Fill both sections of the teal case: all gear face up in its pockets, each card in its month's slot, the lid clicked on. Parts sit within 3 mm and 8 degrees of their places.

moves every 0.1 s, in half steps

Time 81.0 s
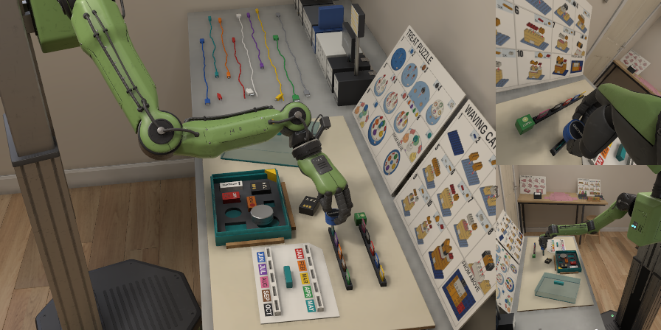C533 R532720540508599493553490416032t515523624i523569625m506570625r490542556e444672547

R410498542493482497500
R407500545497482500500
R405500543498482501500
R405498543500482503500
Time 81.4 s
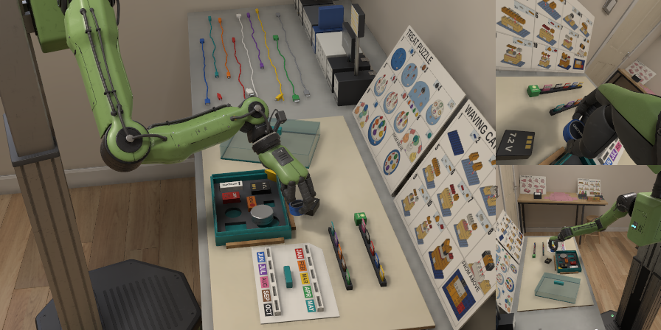C533 R512720548510599492564487424031t515523624i523569625m506570625r490543556e428671536

R407494542500482503500
R407496542503484505500
R407502539505486507500
R408518533509490509500
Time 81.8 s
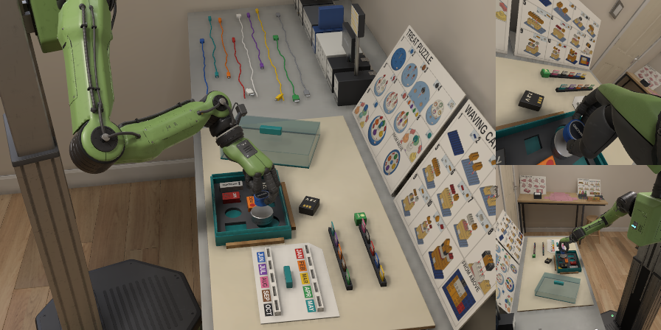C533 R495719555508600494571490431031t515523624i523569625m506570625r490543556e416666528

R411530527510496510500
R426536521511500509500
R447534516510504507500
R470524509506504505500
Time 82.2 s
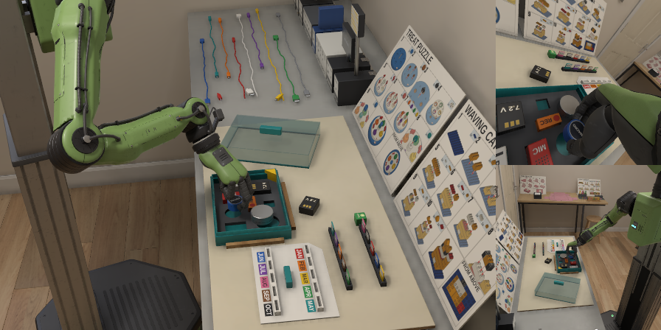C533 R479726560501600502572501431031t515523624i523569625m506570625r490543556e407664526

R486512505502502503500
hold
hold
hold
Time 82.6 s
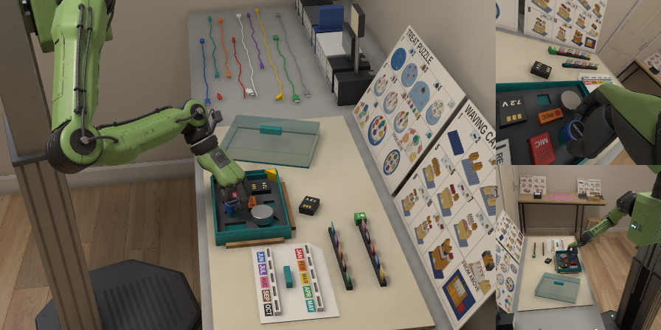C533 R478726560501600503572502430031t515523624i523569625m506570625r490543556e405665527

R500512503501500502500
R499522506502498503500
R501522504502498503500
R501516502
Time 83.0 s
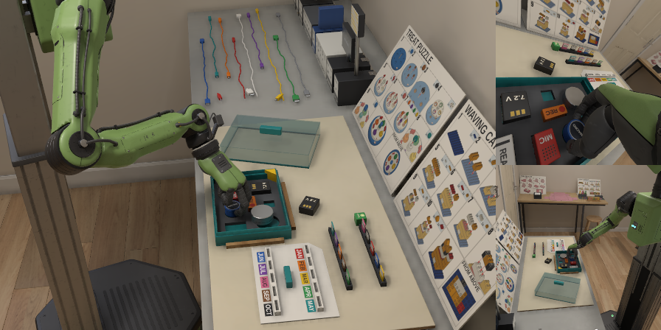C533 R478730561499600504572504431031t515523624i523569625m506570625r490543556e404668529

R500512500501500502500
R500510500
hold
R500502500
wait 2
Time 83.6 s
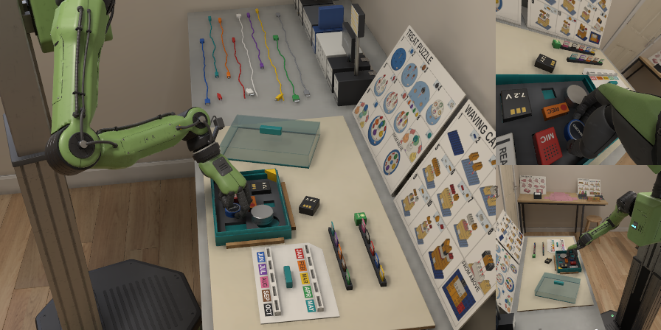C533 R478732561498600505572505431031t515523624i523569625m506570625r490543556e403668530

Rt500507498i500496499m500497499
Rt500501500i500500501m500500501
Rt500499500i500502500m500502500
Rt500498500i500503500m500503500
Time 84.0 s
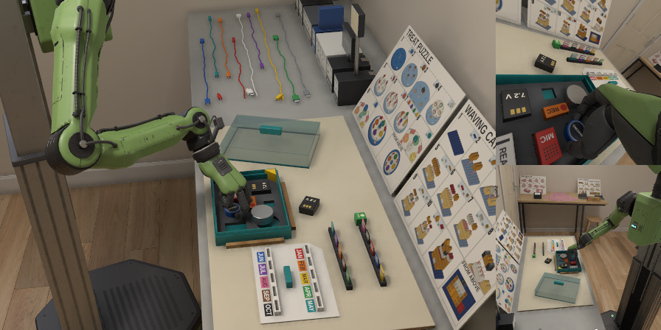C533 R478732561498600505572505431035t514521624i524570625m506571625r490543556e404668530

Rt500497500i500504500m500504500
Ri500504500m500504500
Ri500505500m500504500
hold
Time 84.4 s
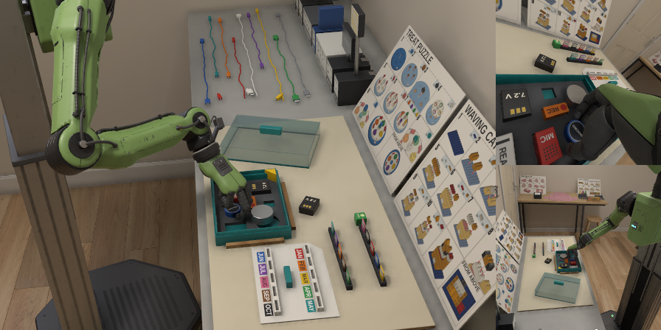C533 R478732561498600505572505431041t514518624i523574625m506575624r490543556e403668530

Ri500503500
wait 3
R500492500m500501501e498490501
R500476500i500501501e498476501
R500464500r500499503e498464501
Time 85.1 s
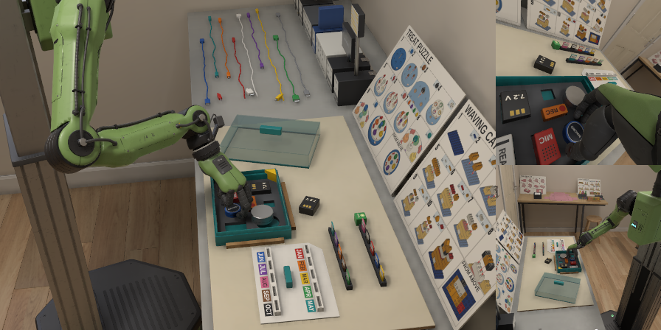C533 R478730561498600505572505431043t514518624i523576625m506576625r490543556e403666530

R500464500i500499500m500499500r500499505e498464501
R500476500r500499505e498476501
Rt501500500r500499506
Rr500499505
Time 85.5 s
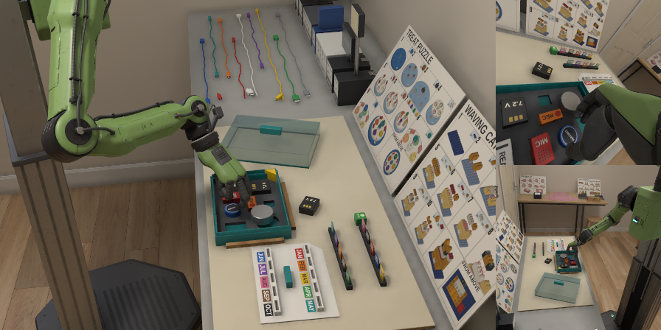C533 R478724561498600505572505431042t515518624i523575625m506576625r490541562e403661530

Rr500499504
hold
hold
Rt500499500i500502500
Rt500493501i499509502m500491497
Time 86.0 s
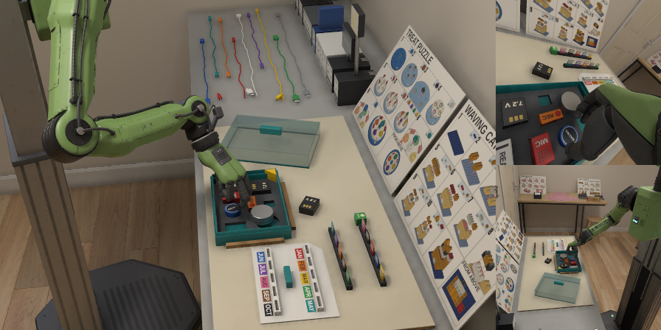C533 R478725561498600505572505431043t515518624i523576625m506576625r490540566e403661530

Rt500482501i496519501m499477480
Rt500475499i495524499m500471461
Rt500478498i494520497m501481457
Ri495510497m501493474
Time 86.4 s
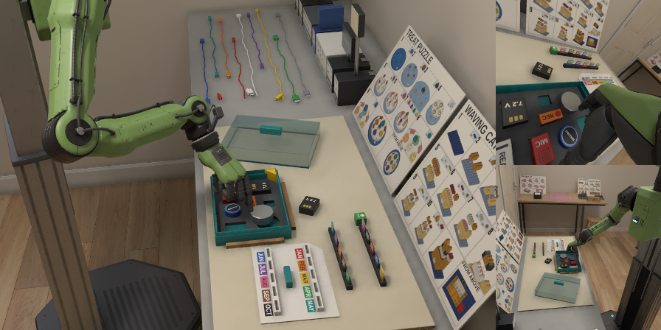C533 R478725561498600505572505431062t515496625i519600626m505547593r490540566e403661530

hold
Rm500500496
hold
Ri500503499
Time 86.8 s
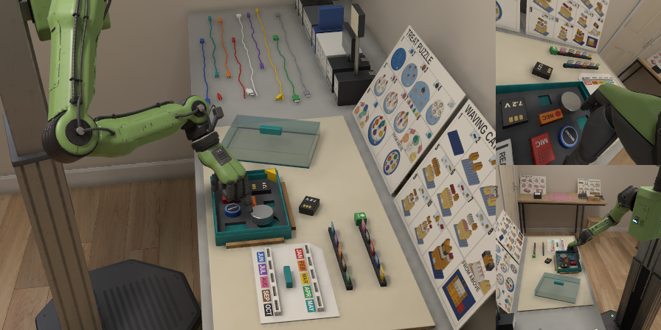C533 R478725561498600505572505431070t515488623i515602625m506544574r490540566e403661530

hold
hold
hold
R498494470490494503500t500506501i500497501
R495488437477486506500t500516501i500489501
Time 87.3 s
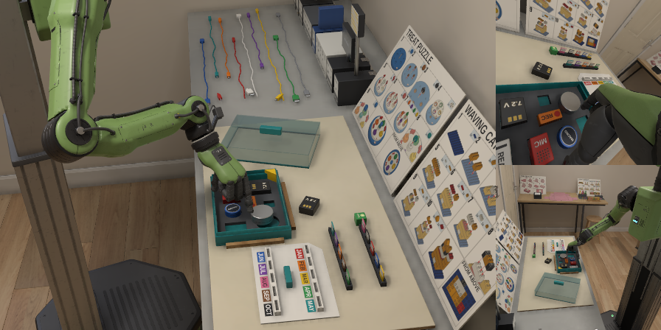C533 R478724559497600502573503432069t515490623i515604624m506544574r490540566e404659528

R494490419471484508500t500516501i500488501
R494494416473486510500t500512500i500489500
R492498413471486511500t500505500i500496500
R489500409472488513500i500495500
